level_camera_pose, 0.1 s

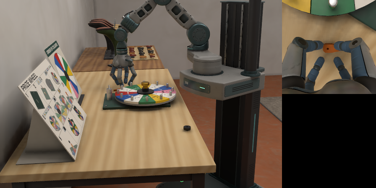R -110 512 1843, 0 100 1, -96 0 28, 45, tips 0 -33 157, 30 0 157, 0 31 157, -31 0 157. Base. Camera 552, -1 30 95, 100 3 0
R472628711500600501404500528045t500500500i500500500m500500500r500500500 B500500500

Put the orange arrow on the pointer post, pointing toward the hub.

R473632711500600500404500528045t500499501i501500501m500502501r499500501
